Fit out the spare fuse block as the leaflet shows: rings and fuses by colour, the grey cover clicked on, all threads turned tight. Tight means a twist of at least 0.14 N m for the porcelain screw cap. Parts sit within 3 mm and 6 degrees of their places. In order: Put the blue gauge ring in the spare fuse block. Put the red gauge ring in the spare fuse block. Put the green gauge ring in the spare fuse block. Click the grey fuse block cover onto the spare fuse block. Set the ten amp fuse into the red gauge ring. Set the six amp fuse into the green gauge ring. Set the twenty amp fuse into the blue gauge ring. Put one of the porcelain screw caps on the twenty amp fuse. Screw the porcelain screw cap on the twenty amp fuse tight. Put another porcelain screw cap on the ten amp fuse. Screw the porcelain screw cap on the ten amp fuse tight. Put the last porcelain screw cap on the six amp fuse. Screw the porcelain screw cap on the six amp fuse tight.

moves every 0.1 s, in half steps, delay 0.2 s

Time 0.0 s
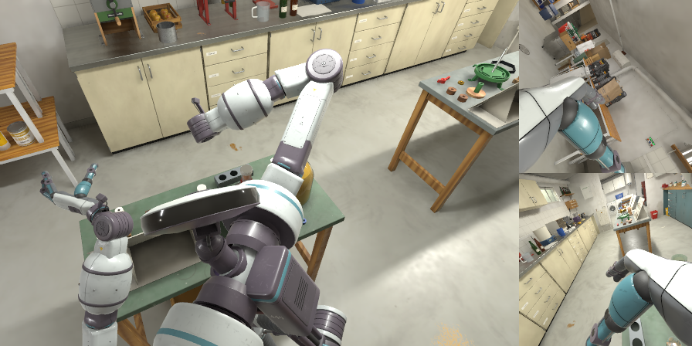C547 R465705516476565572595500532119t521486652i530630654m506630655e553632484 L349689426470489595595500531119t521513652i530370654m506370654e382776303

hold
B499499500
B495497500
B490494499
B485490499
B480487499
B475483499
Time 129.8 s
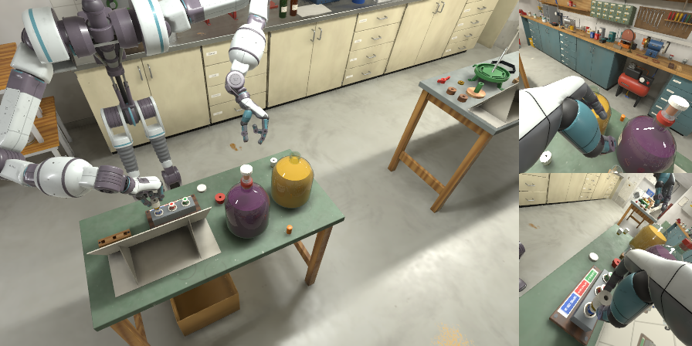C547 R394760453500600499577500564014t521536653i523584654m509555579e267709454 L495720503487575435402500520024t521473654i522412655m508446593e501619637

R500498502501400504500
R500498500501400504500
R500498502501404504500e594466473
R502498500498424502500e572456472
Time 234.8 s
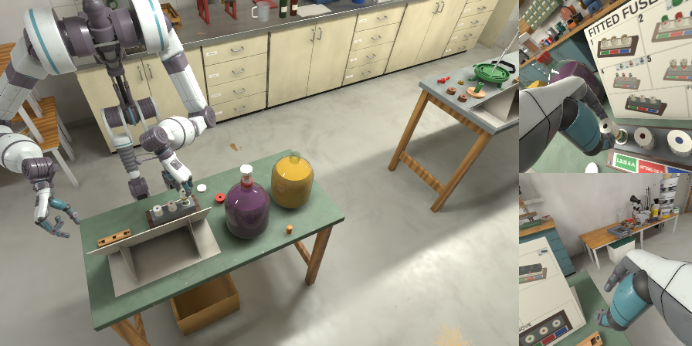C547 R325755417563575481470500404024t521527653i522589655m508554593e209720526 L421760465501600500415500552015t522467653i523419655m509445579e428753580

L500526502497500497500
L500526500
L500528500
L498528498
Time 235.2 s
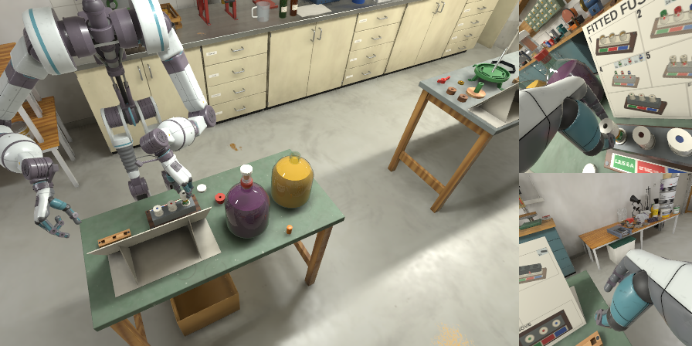C547 R325755417563575481470500404024t521527653i522589655m508554593e209720526 L421765465503600499415503552015t522467653i523419655m509445579e428753583

L500524500
L500518500
hold
L500504500
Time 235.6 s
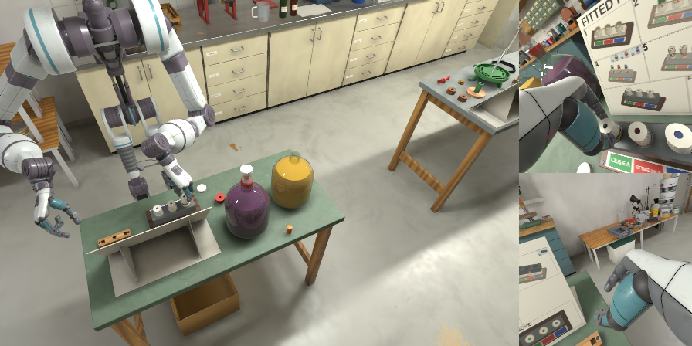C547 R325755417563575481470500404024t521527653i522589655m508554593e209720526 L421769465503600499415503552015t522467653i523419655m509445579e427754584

hold
hold
L500500500500496500500
L500500500500492500500
L500498500500490500500
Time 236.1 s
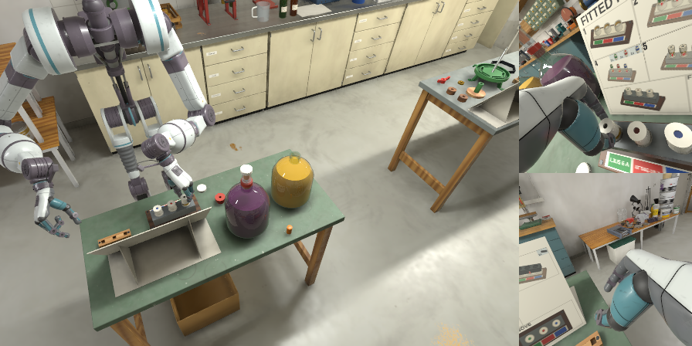C547 R325755417563575481470500404024t521527653i522589655m508554593e209720526 L420770465502600499414503551015t522467653i523419655m509445579e427754585

L500496500500490500500
L502496500500492500500
hold
L500500500500502500500
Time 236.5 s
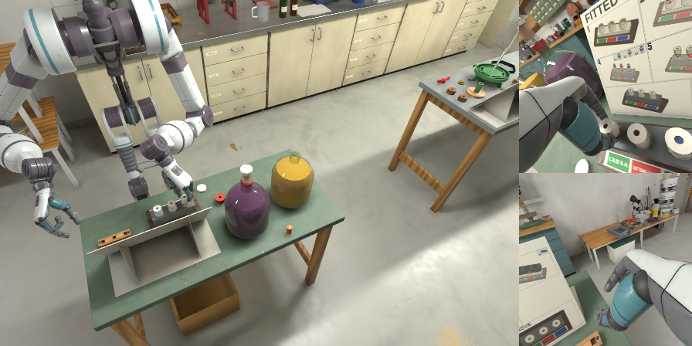C547 R325755417563575481470500404024t521527653i522589655m508554593e209720526 L421769465502600499411502546015t522467653i523419655m509445579e424754583

L500504500500510500500
L500504500500522500500
L500504500500530500500e544488525
L500504502500538500500
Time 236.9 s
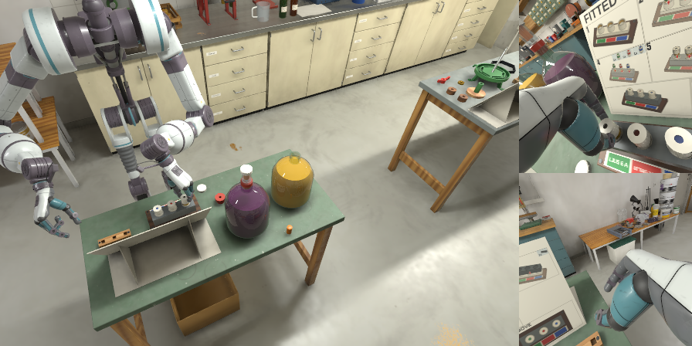C547 R325755417563575481470500404024t521527653i522589655m508554593e209720526 L421770465502600499413503549015t522467653i523419655m509445579e425754584

L502502502500542500500
L502504502500542500500
L502504500500546502500
L500504498500566502500e592456535
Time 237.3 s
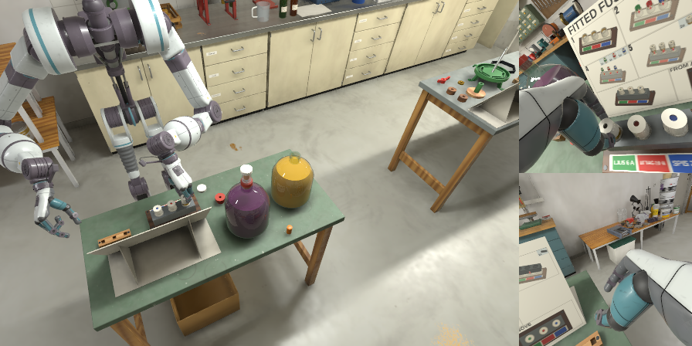C547 R325755417563575481470500404024t521527653i522589655m508554593e209720526 L421770465503600499429503571015t522467653i523419655m509445579e435751589

L502504498500590502500
L502504500500604502500
L502504500499606504500
L500504500499602504500
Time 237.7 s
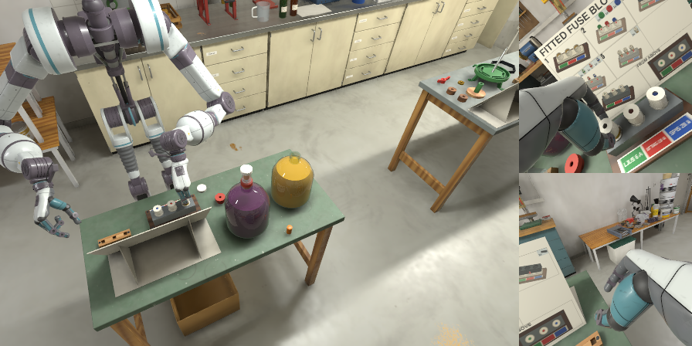C547 R325755417563575481471500404024t521527653i522589655m508554593e209720526 L421770465503600499473502596015t522467653i523419655m509445579e452743595

L502502500501596504500
L502502500501592506500
L502504500501590506500
L500504500503590503500
